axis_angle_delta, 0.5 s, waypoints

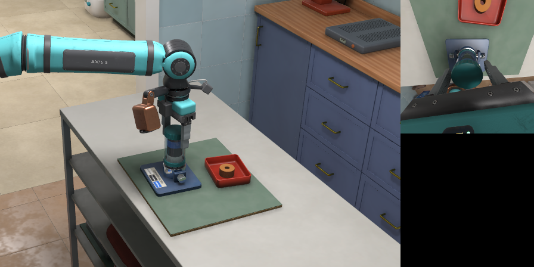R 743 16 138, 0 0 -100, 46 -89 0, 76. Camera 537 -1515 1024, 15 86 -49, 99 -15 4

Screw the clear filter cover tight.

position: 0.0 0.0 0.4; rotation: 0.00 0.00 1.00 65.3
